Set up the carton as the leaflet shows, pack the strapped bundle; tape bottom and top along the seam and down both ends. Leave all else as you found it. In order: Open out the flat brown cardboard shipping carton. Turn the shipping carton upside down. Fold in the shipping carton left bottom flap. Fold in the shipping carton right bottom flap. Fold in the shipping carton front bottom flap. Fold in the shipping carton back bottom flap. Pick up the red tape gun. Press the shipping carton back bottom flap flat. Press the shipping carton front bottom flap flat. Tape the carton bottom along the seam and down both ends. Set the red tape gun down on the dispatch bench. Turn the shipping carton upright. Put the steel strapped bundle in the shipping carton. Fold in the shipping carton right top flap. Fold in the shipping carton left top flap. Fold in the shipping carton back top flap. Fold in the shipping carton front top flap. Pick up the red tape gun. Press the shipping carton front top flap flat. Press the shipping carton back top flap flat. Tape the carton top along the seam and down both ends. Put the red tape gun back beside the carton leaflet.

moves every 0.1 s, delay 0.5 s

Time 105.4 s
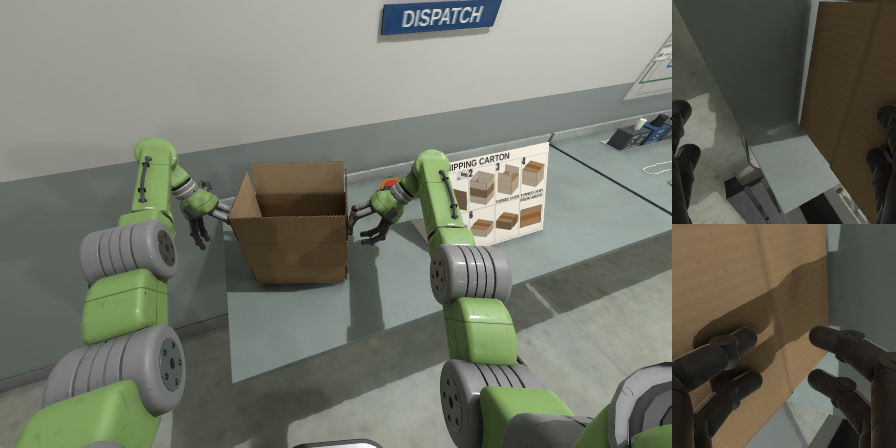C546 R516641376435574486576564485037t518474647i518526646m482526646r482475646e552591307 L422644378537592487593463504126t519574647i518426647m482426647r482574646e424582311

Lr500513493
Rt501493501r500491501 Lt500502499
Lr500512494
R497500498t500501501i500497501m500497501r500499501 L503500498t500495500i500504500m500504500r500500499
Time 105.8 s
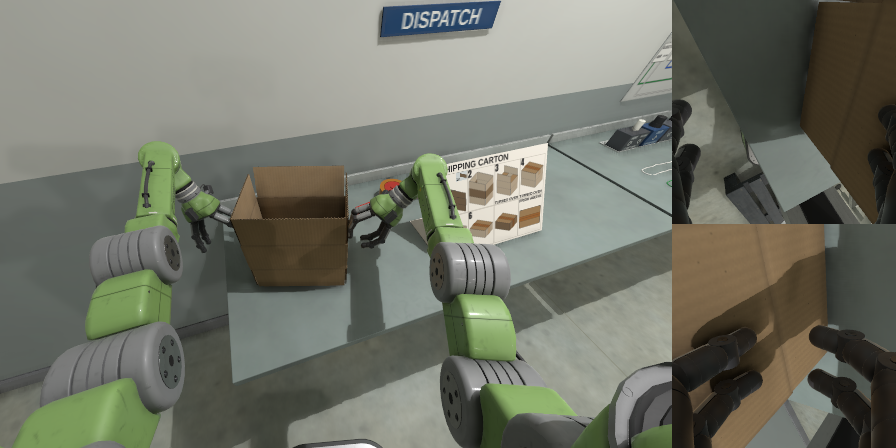C546 R516644377435574485576564485037t518473647i518526646m482526646r482475646e552591309 L422646378537592486593463504126t519576646i518426647m482426647r482576646e423586313

R504498499t500504500i500496500m500496500r500503500 L497496500t500493501i500505500m500505500r500494501
R510495501502498499500t500505500i500495500m500495500 L492486501501500502500t500493501r500493501
R510492502506495500500t500506499i500495500m500495500r500505500 L491467502503500501500t500497502i500502501m500503501r500493503
R506491501510492500500t500506500i500495500m500495500r500505500 L496452502505500501500t500488503i500518504m500518504r500480505e498477498
R503489500513489500500t500505500i500495500m500495500r500505500e500501500 L499445502506500501500t500499500i500501500m500501500r500498500e500477498
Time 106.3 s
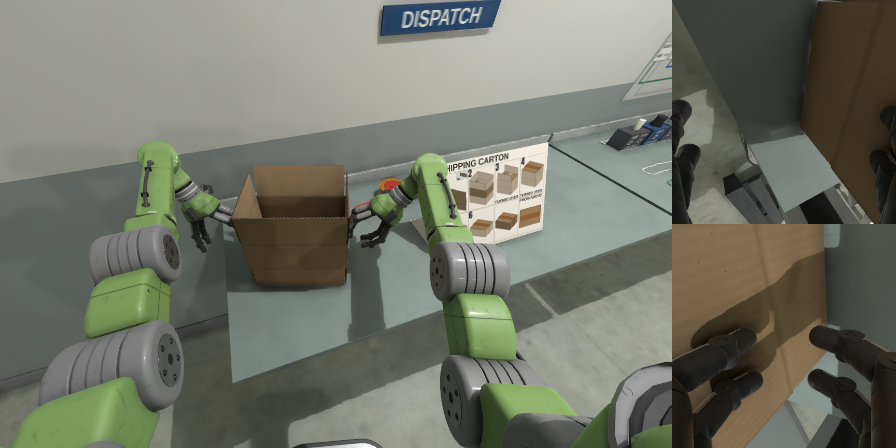C546 R516644377435574485576564485037t518473647i518526646m482526646r482475646e552591309 L422646378538591486592462504126t519576646i518426647m482426647r482576645e423586313

R501488501514488501500t500505500i500495500m500495500r500505500 L500445501505500500500t500496501i500508502m500508502r500491502
R500489502515488501500t500505500i500495500m500495500r500505500 L500445502505500500500t500506498i500492497m500491497r500508497e498468500
R500490503514488501500t500505500i500495500m500495500r500505500 L503448503506500499500t500503499e499474500
R501490502514488501500t500505500i500495500m500495500r500505500 L513460504507500496500e502485498
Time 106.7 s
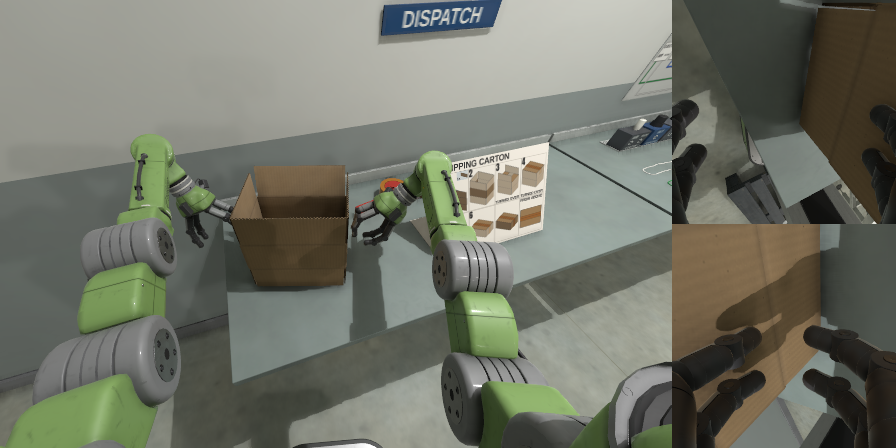C546 R519643377435575485576564488029t518477647i518522646m482522646r482477646e554590309 L420642379537592487593463503123t519569647i518431647m482431647r482570646e422581313

R501488503514488502500t500505500i500495500m500495500r500505500 L525472505508501493500t500501499m500497499
R501488502514488502500t500505500i500495500m500495500r500505500 L536485505509501490500
R501488502514488501500t500505500i500495500m500495500r500505500 L542491506510501489500
R501490502514489501500t500505500i500495500m500495500r500505500 L542497506510501489500
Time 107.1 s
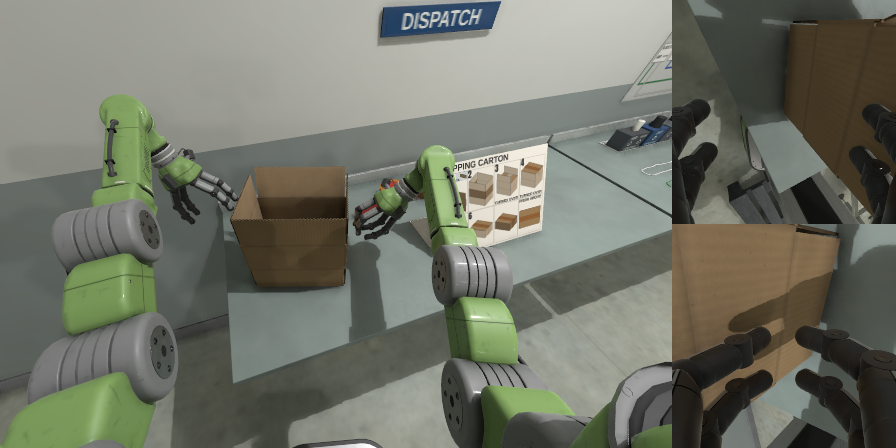C546 R520639379437577491575564516015t518484647i518515647m482515647r482484647e553592307 L419617382537593496593463500111t519565648i518438649m482439649r482561649e422570312

R500490502514489501500i500496500m500496500r500505500 L541499506509501491500
R500489502514488501500t500508496i500489495m500489495r500511495 L538504506505501494500
R500489502514488501500t500508496i500488495m500489495r500511495 L531506505502501497500
R500489503514488502500t500505498i500493497m500494497r500506497 L517504502
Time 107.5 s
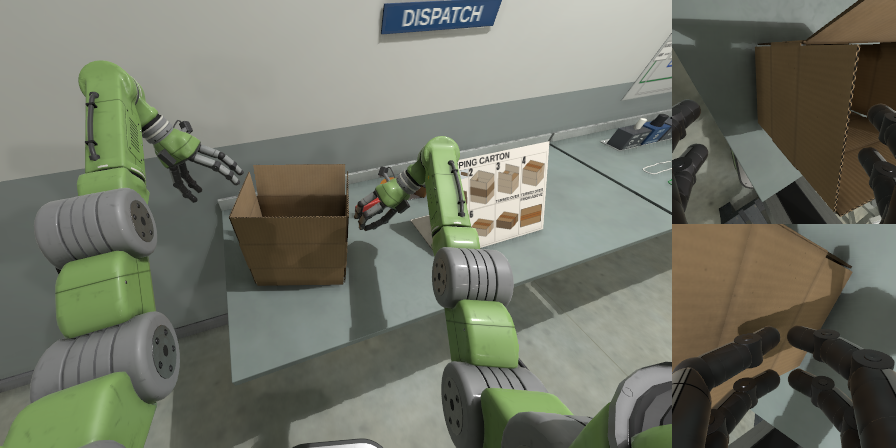C546 R520632381437577495569559542003t518491647i518510647m482510647r482489647e553593306 L428603384545589506589455495120t519568647i518432647m482432647r482568647e424566309

R500489502514488502500 L505501499
R500489502514488501500t500504499r500505498 L500499498
R500489501514488501500t500504498i500494498r500505498
R500489502514488501500m500495498
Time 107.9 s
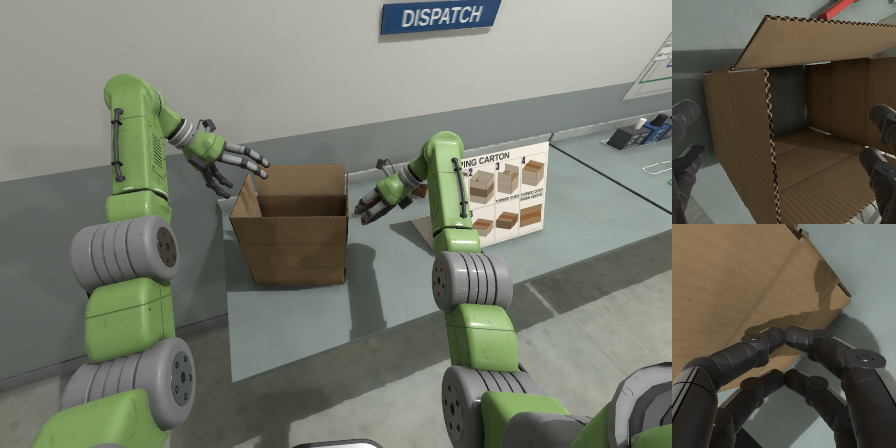C546 R520628382436577500559549564000t518494647i518507647m482506647r482494647e553594306 L445603388555582515583446488120t519568646i518432647m482432647r482568647e430575307

R500490502514488501500t500503498
R500489503514489501500i500494497r500504498
R501489503514489502500
R501489502514488502500i500495497
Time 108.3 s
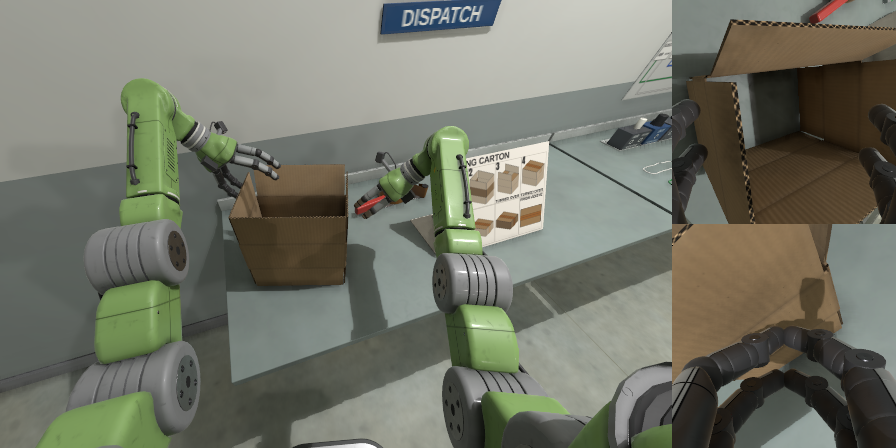C546 R520624384435576505546534582000t518494647i518507647m482506647r482494647e554595306 L450604389556581515583445487120t519568646i518432647m482432647r482568647e432576307

R497489501512489502500 L503499498
R486488500508494503500 L511498498
R476489499503499504500t500503498m500496498 L518497498
R472493498501500505500i500495498 L521498498500499501500
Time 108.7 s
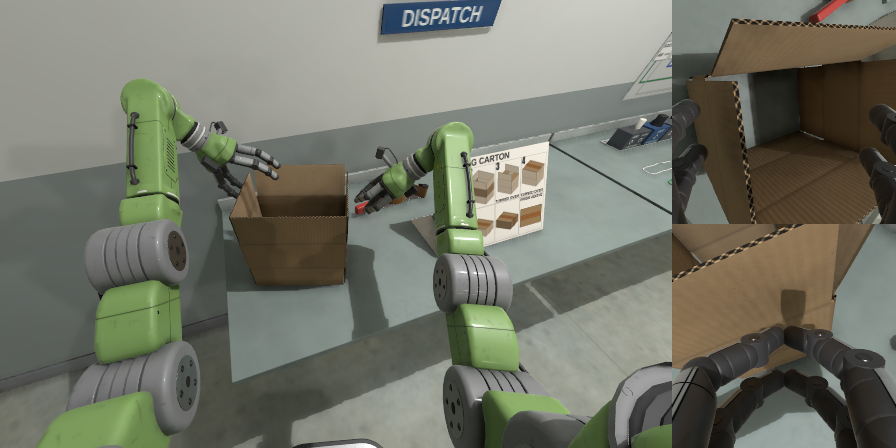C546 R520620386433573509530516594000t518494647i518506647m482506647r482494647e554596306 L450604389556581515583445487120t519568646i518432647m482432647r482568647e432576307

R471496499501500506500 L523501499500499502500
R472502498501500507500t500504498i500493497m500494497r500506497 L525506499500499504500m500504501
R474507498501500509500t500513494i500480490m500481490r500519490 L526511499501499507500m500508503
R480511498501500510500t500521488i500469480m500470480r500530480 L525517500500498511500i500503501m500510503
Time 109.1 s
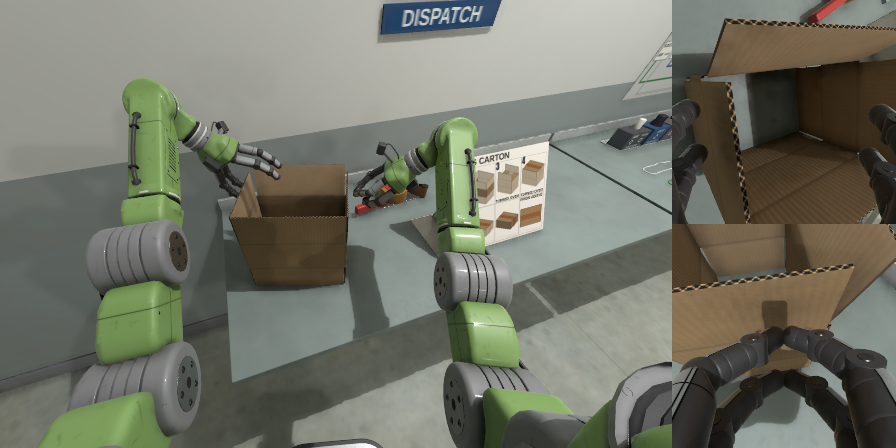C546 R519616387430570511516501599000t518494647i518507647m482506647r482493647e554597307 L451604389556581515583445487120t519568646i518432647m482432647r482568647e433577307

R487511499502500511500t500524486i500466478m500467478r500533478e499508498 L523521501500497514500m500512504e524520505
R490513499502500512500i500467478r500532479e500502496 L520523502500497515500i500503501m500514504e524522505
R493514499501500512500 L516524502500497515500m500515505
R494514499501500511500i500466478m500467479 L514526502500496515500i500501500m500517505
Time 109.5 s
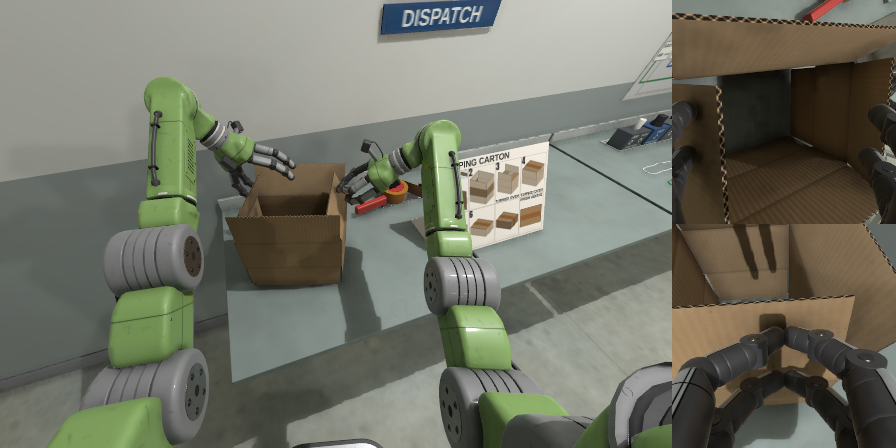C546 R506613387424564512516500599000t518494646i518506646m482506646r482494646e551599306 L460604389553583516585449488122t519568646i518430646m482425644r482568647e438578306

R495515499501500509500 L512527501500496515500i500499500m500517506
R496514499500500507500 L510527501500496515500m500517505
R496515499499500505500t500519489i500472482m500473483r500527484 L509527501500497513500m500519506
R495514500t500512494i500481490m500482491r500518491 L505522501499498506500m500521506
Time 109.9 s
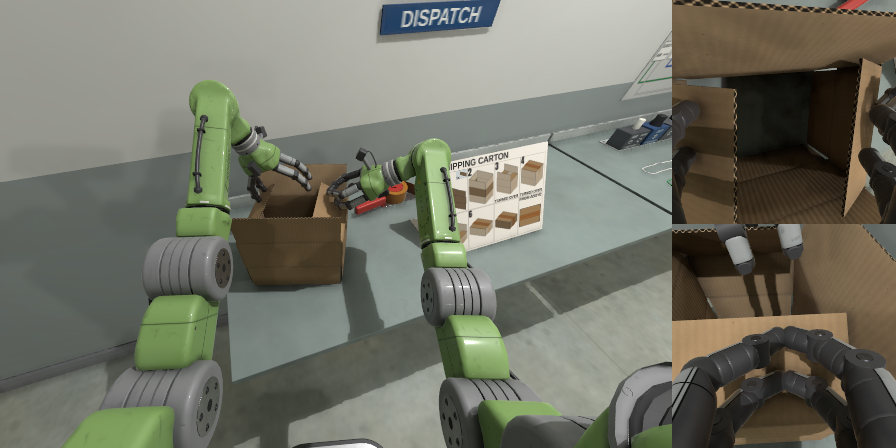C546 R500617388415551514515500599000t518496645i518505646m482505645r482495645e550603304 L468611390533593519594468491120t519568646i518432647m482424644r482568647e448584307

Rt500505497i500491495m500492496r500508496e499525502 Lm500518505
Rt500500499i500497498m500498499r500502499e499523502 L498503500501499499500
Ri500497499m500499499r500502499e500523502 Lm500508501
Ri500497499r500502499e500524503 Lm500504500
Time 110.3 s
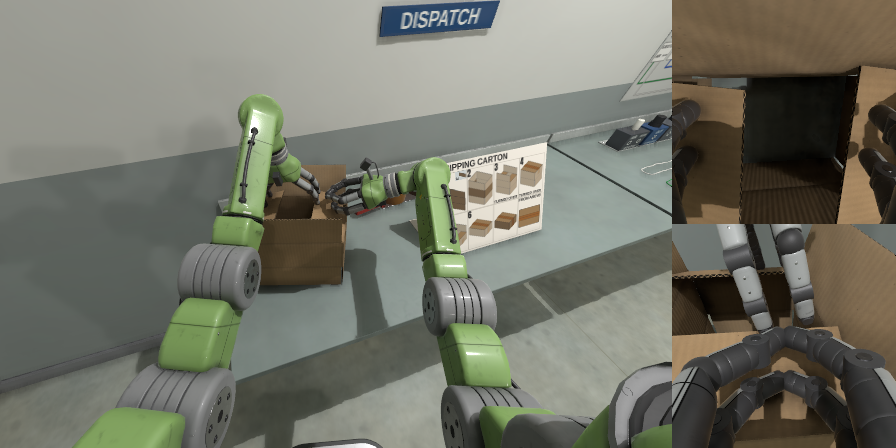C546 R499619388409539515516499599000t518496645i518505646m482504645r482495645e550607303 L471620391508598521600493496120t519568646i518432647m482425644r482568647e457589308

Lm500501500
Lm500498500
Lm500497499
R501498498 Lm500495499
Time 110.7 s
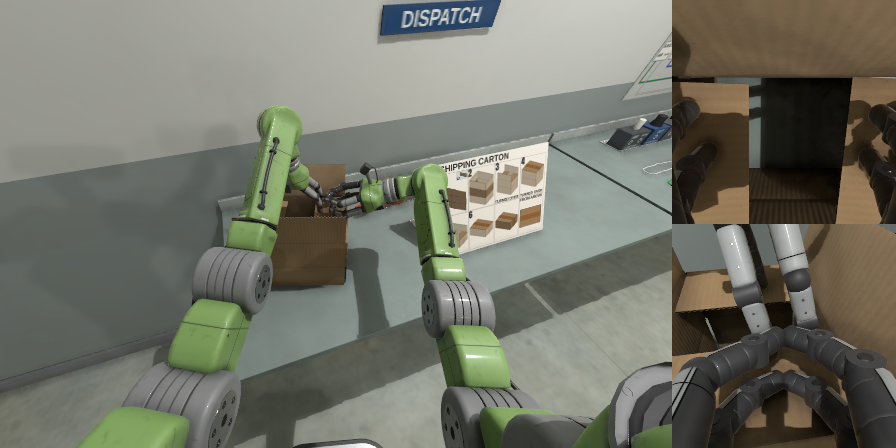C546 R498622387408537514516500599000t518494646i518506646m482505645r482493646e551608301 L473625390500598520600500498120t519568646i518432647m482440649r482568647e460592306

R502479495m500498499 Lm500494498
R503459490500499500500 Lm500492498
R500450480500497500500 L498502498m500492498
R494453470500495500500 Lm500493498
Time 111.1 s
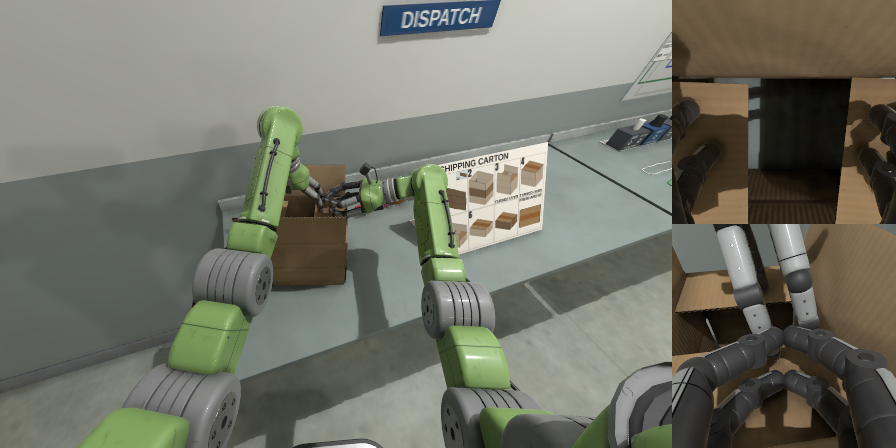C546 R498622387408537514516500599000t518493646i518506646m482506645r482493646e551609302 L473625391501598521600500498120t519568646i518432647m482441649r482568647e460592307

R488460465500494500500 Lm500494499
R484469462500493500500m500497499 Lm500495499
R477482458500492500500 Lm500496499
R470494454499493500500
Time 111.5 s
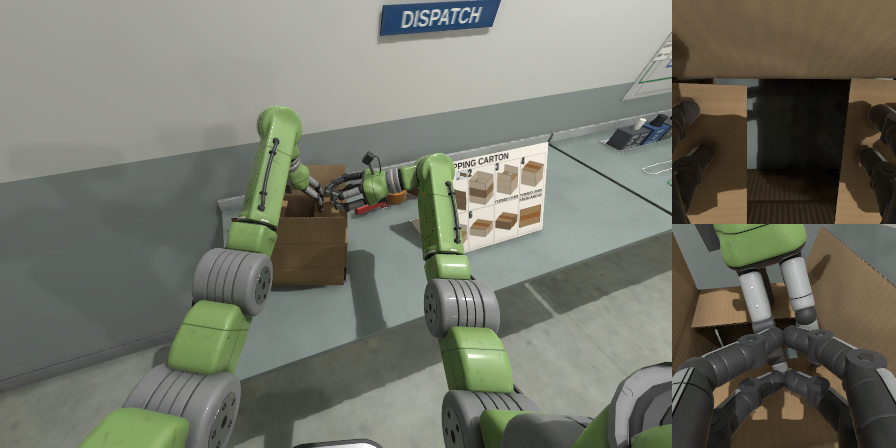C546 R498611384408537514515500599000t518493646i518506646m482506646r482493646e551606301 L473625390501598521600499498120t519568646i518432647m482436648r482568647e460592306

R467504455499495500500
R469510462
R478515486r500503499 Lm500499500
R488518509
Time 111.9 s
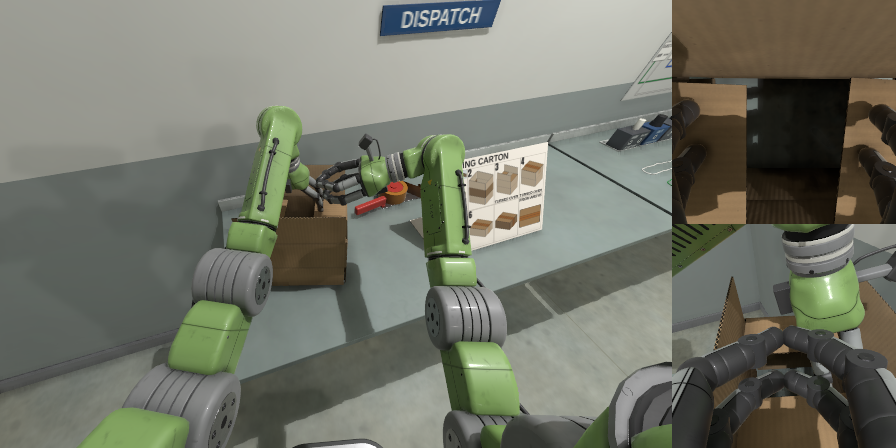C546 R493596370408537507507499600000t518493646i518506646m482506646r482493646e549602295 L473625391501598521600499498121t519568646i518432647m482431646r482568646e460592307

R493520520 Lm500500501
R493527522 Lm500501500
R492535521498501498500 Lm500502501
R492544518498503498500m500504504 Lm500503501
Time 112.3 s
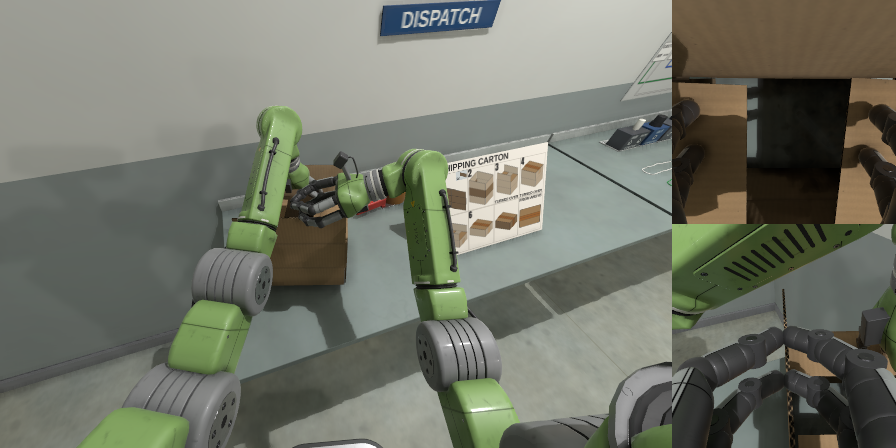C546 R481598354407538502502500600000t518493646i518506646m482506646r482493646e545608284 L473624391501598521600499498121t519568646i518432647m482430646r482568646e460592307

R491542511498508499500r500505497 Lm500504501r500499501
R494531503499514500500 L497504500499500499500m500504501
R496525497500517500500 Lm500504500
R498521495500518500500m500498499r500503499 Lm500504501r500497501
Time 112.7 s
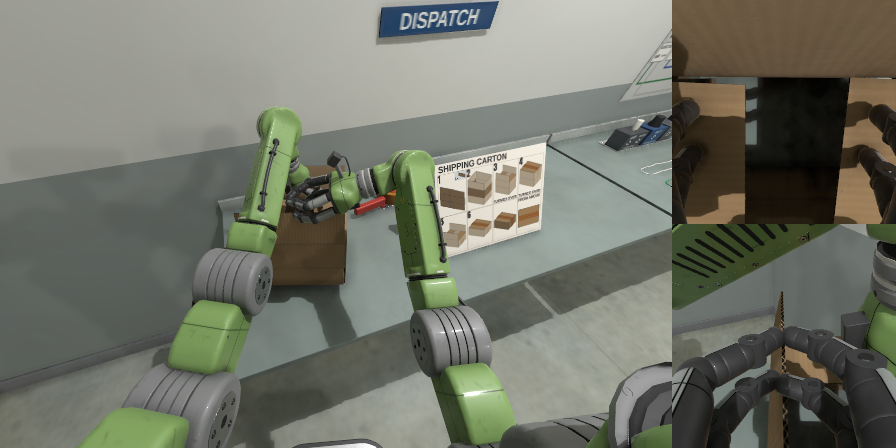C546 R478600362407536502501498600000t518493646i518506646m482500641r482490647e542608290 L473625391501598521600499498121t519568646i518432647m482429646r482568646e460592308

R499522497500516500500 Lm500504501r500496501
R500524499500512500500 Lr500496501
R500518500m500497499r500503499 Lm500504501r500496501
R500513500499502499500 Lm500504502r500496501
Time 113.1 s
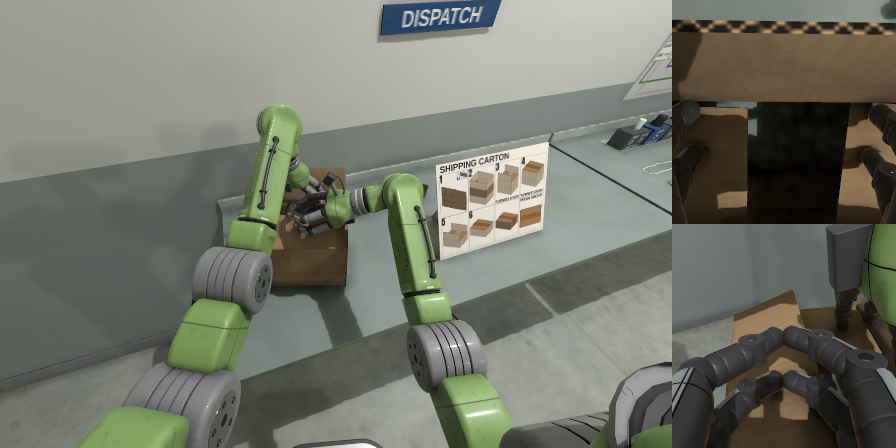C546 R476615365408537514515501599000t518493646i518506646m482506645r482492645e542614285 L473624391502598520600499498120t519568646i518432647m482430646r482570646e460591306

Lm500505502r500496501
Lr500496501
Rr500503499
Rr500504499 L499498499t500497501i500503500m500506501r500495501
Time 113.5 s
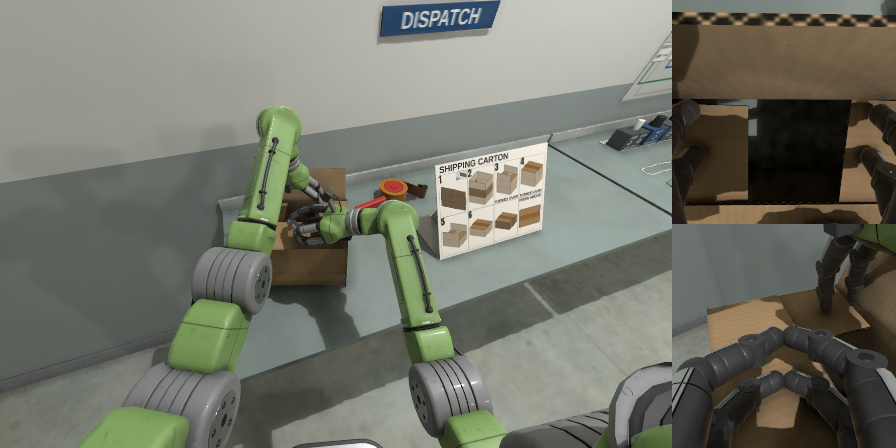C546 R476621366412536532534499594000t518493646i518506646m482506645r482493645e542621274 L473625391502598520600499498120t519568646i518432647m482431646r482569646e460592308

Rm500496499 L499480497t500491500i500508499m500510500r500490500
L498459496501500500500t500488500i500511500m500512500r500489500
L495448497504500498500i500511500m500511500r500490500
L491450499506500496500t500494500i500512500m500512500r500489500
Re500503499 L486456506509501494500t500496500i500512500m500512500r500489500e488475495
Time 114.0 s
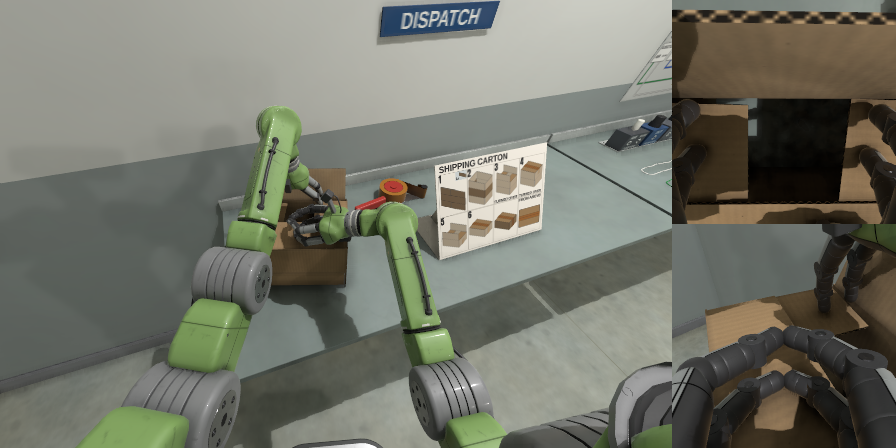C546 R476621366412536533535499594000t518493646i518506646m482506645r482493645e542622274 L473625391502598520600499498120t519568646i518432647m482431646r482568646e460591308

Rr500504499 L484464516511501494500t500495500i500511500m500512500r500489500
L483479531511501494500t500493500i500512500m500512500r500489500
L483493543509502495500t500492500i500505500m500505500r500490500
Rm500495499r500504499 L484500548508502495500t500491500i500505500m500505500r500495500
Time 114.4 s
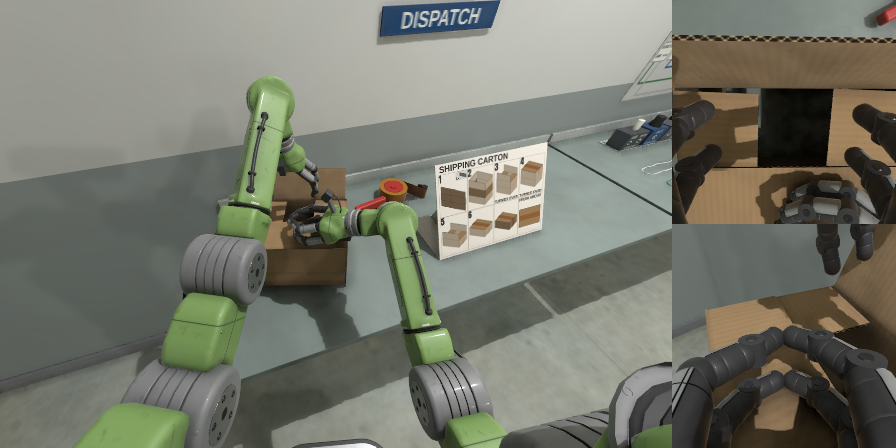C546 R475621366412536533535499594000t518493646i518506646m482506645r482493645e542622273 L472608390503597524600497498096t519556647i518444647m482445647r482555647e459583307

L485506546508502496500t500491500i500504500r500497500
Rt500503499 L487519536507501497500t500502500i500502500r500498500
L490533525t500495499i500514498m500513498r500487498
L493545516t500497500i500501500m500501500r500499500
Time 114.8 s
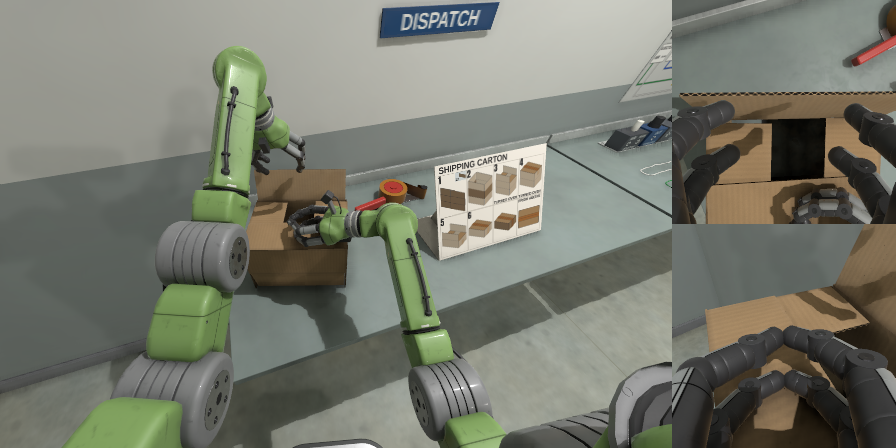C546 R476621367413536533535499594000t518493646i518506646m482507645r482493645e543623274 L466596400512592537599489495075t519549647i518458647m482460647r482542647e454576309

Re499502500 L495544508502500500500t500494499i500506499m500505499r500495499e498530501
R500513499 L497525491t500498501i500495501m500494501r500506501
Rr500505499 L499503475t500499500r500504500
L500490467
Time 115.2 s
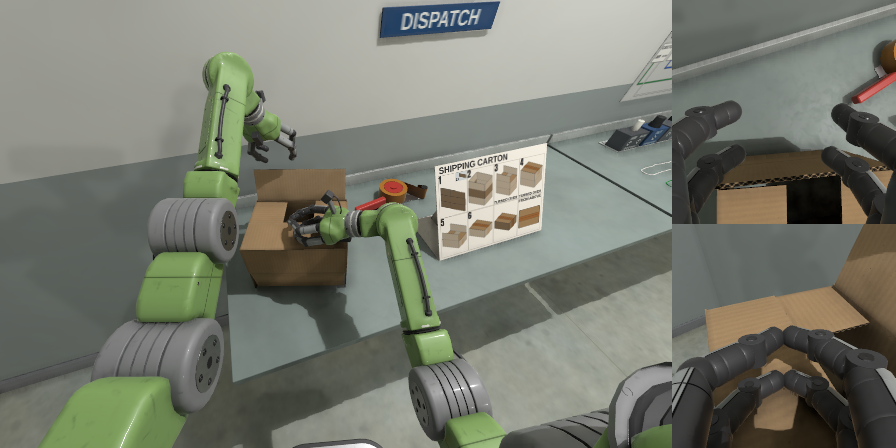C546 R476621366413536533535499594000t518494646i518506646m482506646r482493646e542623273 L461601417518588544598484492065t519543647i518462647m482463647r482537647e449573317

L501490466i500498500
L501492467
L501495467m500499500r500501500
L501503468
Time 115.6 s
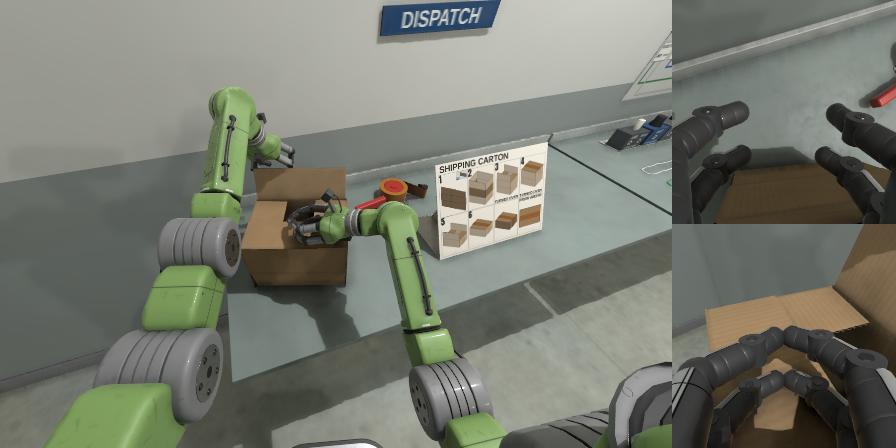C546 R476621366412536533535499594000t518494646i518506646m482506646r482493646e543622273 L459613417518587546598484491055t519537647i518466646m482466646r482534647e448583316

L501512470
Rt500502499e500501500 L500520473e500525480
L500524478
L499524485
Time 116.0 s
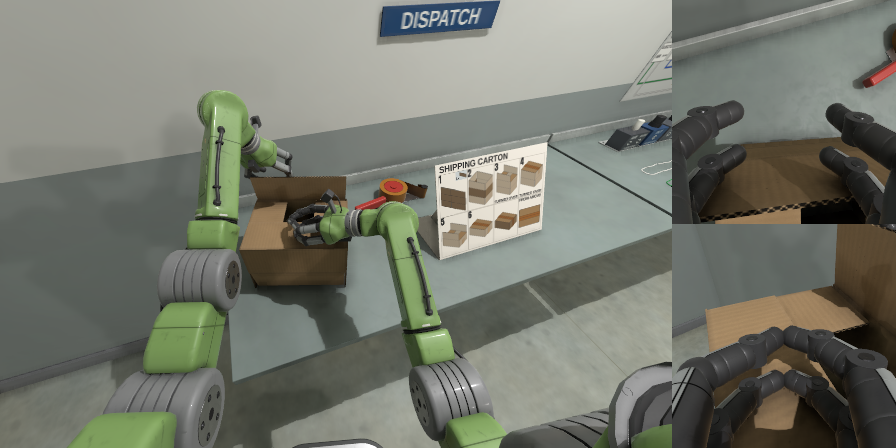C546 R476621366412536532534499594000t518494646i518506646m482506646r482493646e542622273 L459609403518587547598484492058t519537646i518463647m482463647r482536646e448591308

L499519493m500501499
L499516497
L499513499
L500511499m500500501
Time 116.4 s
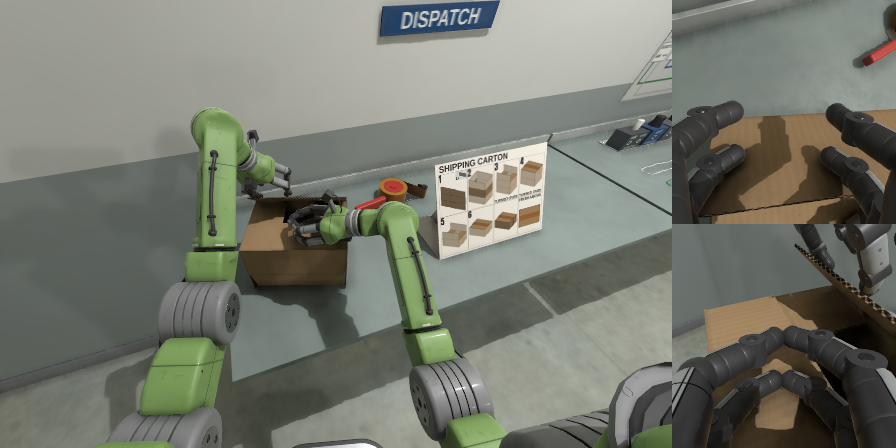C546 R476620366412536532534500594000t518494646i518506646m482504646r482491646e542621274 L459613391518586547598485491058t519537646i518463647m482462647r482537646e448599299

L500509500
L500507500
Lm500499501
Lm500498502
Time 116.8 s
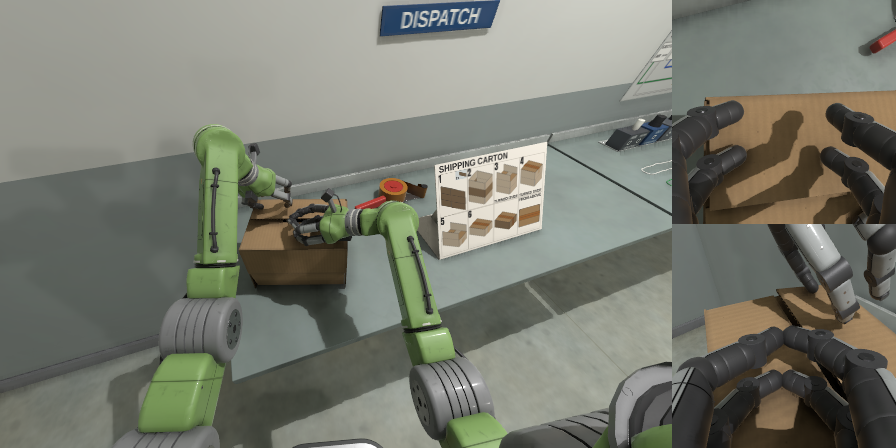C546 R476620366412536532534500594000t518493646i518506646m482505646r482492646e542621274 L459619388518587547598485491058t519537646i518463647m482464645r482537646e448605294

hold
R499509499t500501499i500497499m500497499r500505499 L499503501
R499493494t500489502i500510502m500510502r500492502 L498494503
R500474489t500469502i500531502m500530502r500471502 L498482505m500497501
R501459485t500460501i500540501m500536501r500459501 L497473505m500496501
R504457482500500500500t500470499i500534499m500538499r500467499 L496470501m500495501
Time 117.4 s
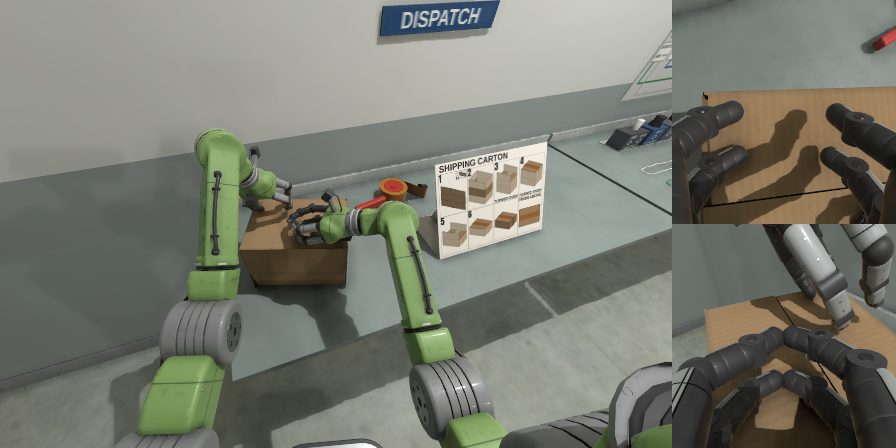C546 R476620366412536532535500594000t518493646i518506646m482505646r482492646e542621274 L459620388517587546598485491058t519537646i518463647m482464646r482537646e448606294

R513465481500499502500t500485498i500519498m500530496 L491470496501500500500m500496500
R524475481501498504500m500514498e508499493 L485471490m500499499
R535486482501496505500i500502499m500501499 L480473485501500501500m500501499
R541493482501495505500m500496501 L477473482502500502500m500502499
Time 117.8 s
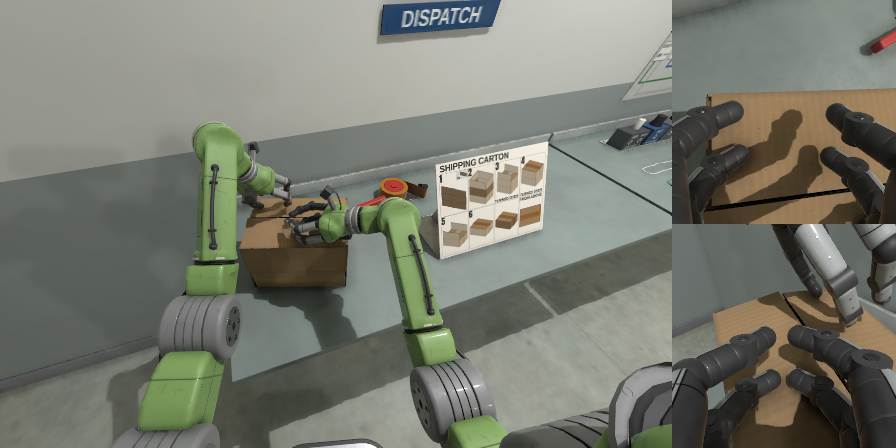C546 R476615363413537532535500594020t518481648i518516648m482514647r482484648e543619272 L459616388518587546598484491058t519537646i518463647m482465647r482537646e448602294

R544495482502495506500t500501501m500496501 L475473481502499502500e489491494
R540496483502495506500t500501501 L477475482501499502500
R524498489t500501500i500499500m500498500r500501500 L486485488
R508499496 L496495496500500500500
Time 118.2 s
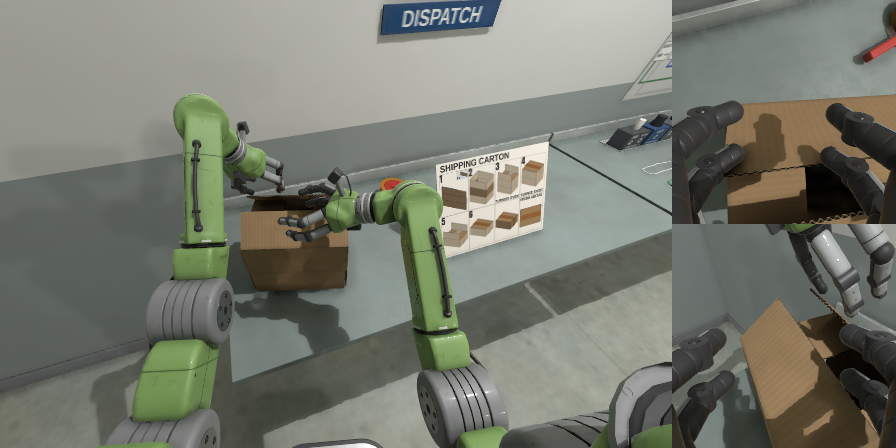C546 R480602357412536532534500594081t518451647i518548647m482551646r482453647e545616269 L456606388518587546598484491058t519537646i518463647m482461648r482537646e446595296

hold
hold
B501499499
L500499498 B505495495
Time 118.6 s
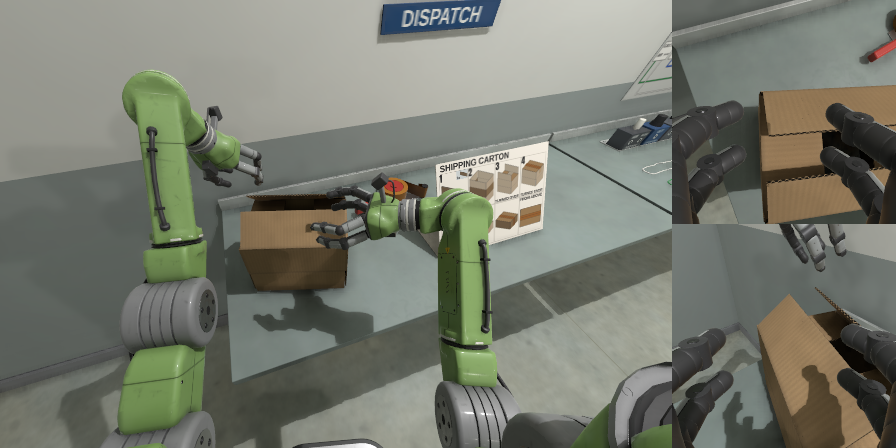C546 R498598349408527527528500596082t518451647i518549647m482549647r482451647e549617264 L445593380515586549599487492058t519537646i518463647m482463646r482537646e442590293

B511487486
B519478476
B526469468
B532461461
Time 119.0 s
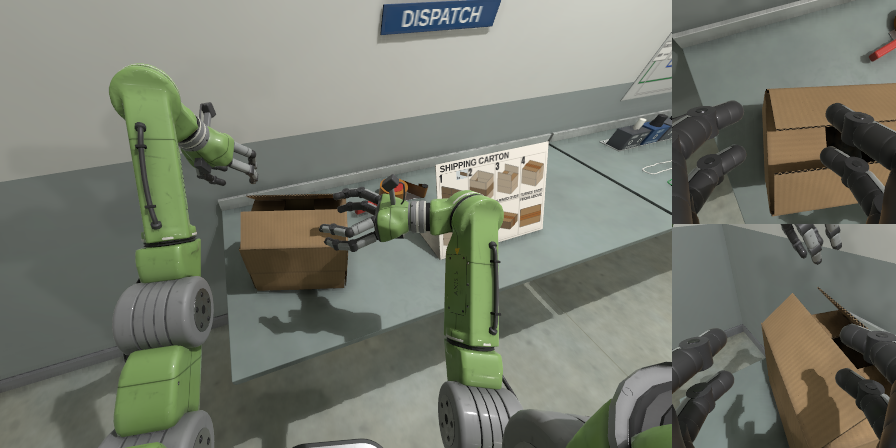C546 R500597348407526526527501596081t518452647i518548647m482548646r482452647e550617263 L444592380515586549599487492058t519537646i518463647m482463646r482537646e442590292

B537455454
B540451450
B541448447
L500498496 B542447447
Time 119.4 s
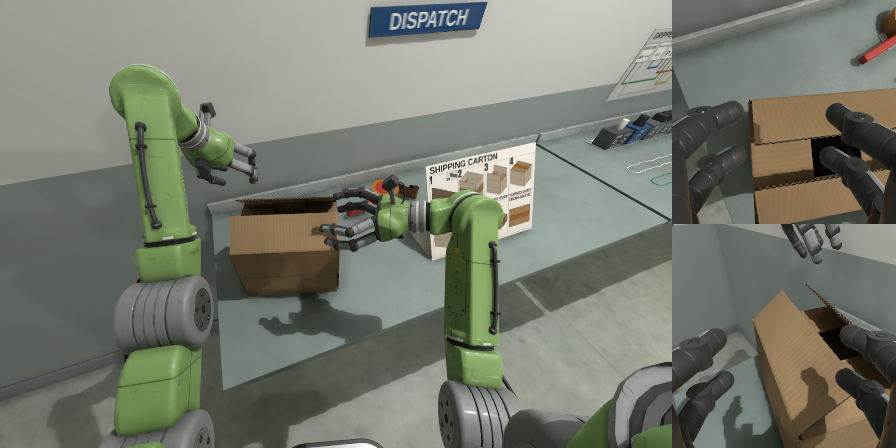C546 R501597349407526526527500596081t518452647i518548647m482548646r482452647e552617266 L444592381516586549599487492058t519537646i518463647m482463646r482537646e444590295

B541448447
B539452450
B536456454
B532462461
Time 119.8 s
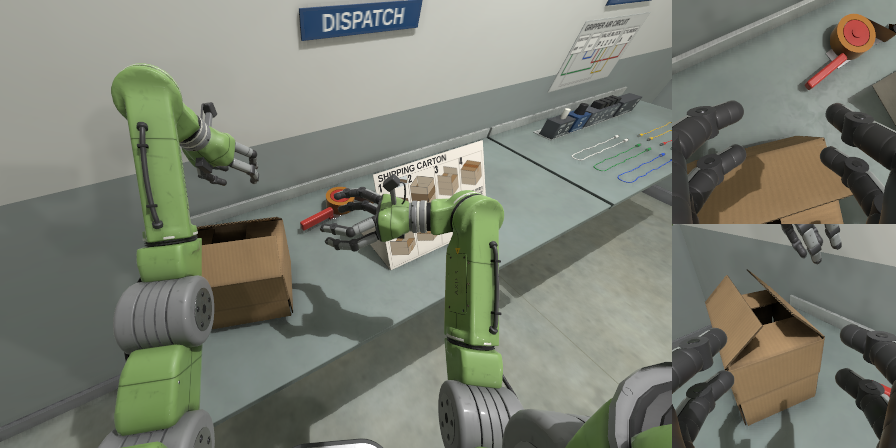C546 R501598348407526526527501596081t518452647i518548647m482548646r482452647e550617263 L444592380515586549599487492058t519537646i518463647m482463646r482537646e442589292

B526469468
B519478476
B511487486
hold
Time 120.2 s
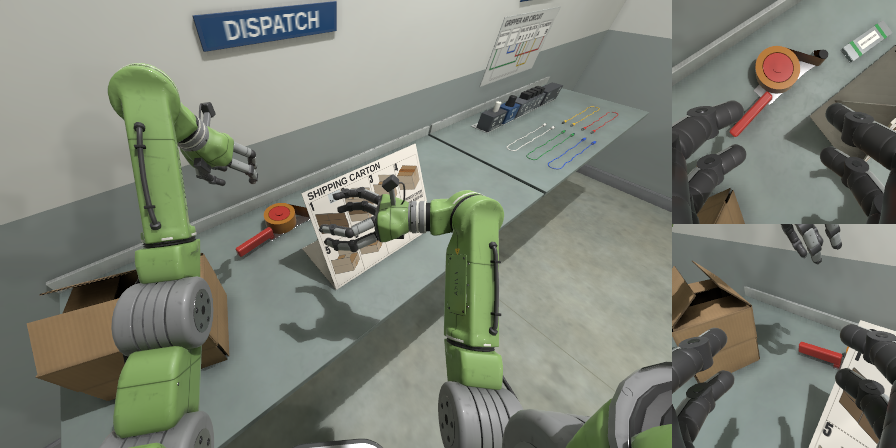C546 R500598347407526526527501596081t518452647i518548647m482548646r482452647e549617263 L443592379515586549599487492058t519537646i518463647m482463646r482537646e441589291

hold
hold
hold
hold
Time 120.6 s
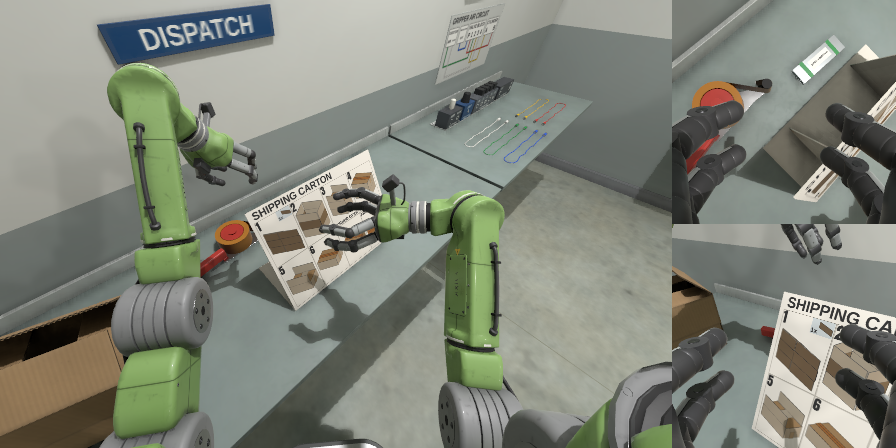C547 R500598347407526526527501596081t518452647i518548647m482548646r482452647e548617262 L443592379515586549599488492058t519537646i518463647m482463646r482537646e440589290

hold
hold
hold
hold
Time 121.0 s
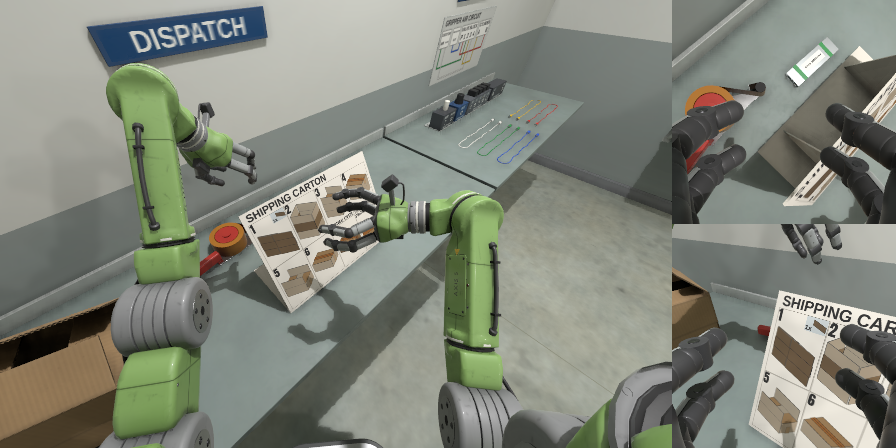C546 R500597348407526526527500596081t518452647i518548647m482548646r482452647e550617264 L443591379515586549599487492058t519537646i518463647m482463646r482537646e442590293

hold
L494506499501512508500
L490513499502524515500
L488516499503528518500
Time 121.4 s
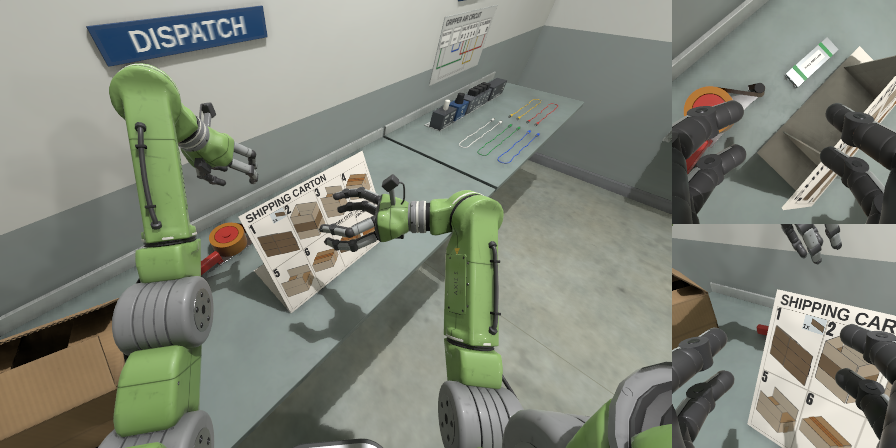C546 R500598348407526526527501596081t518452647i518548647m482548646r482452647e549617263 L443592380515586549599487492058t519537646i518463647m482463646r482537646e441590292

L487515499503529519500
L487515498502529519500
L487515498502529518500
L487515498501529518500
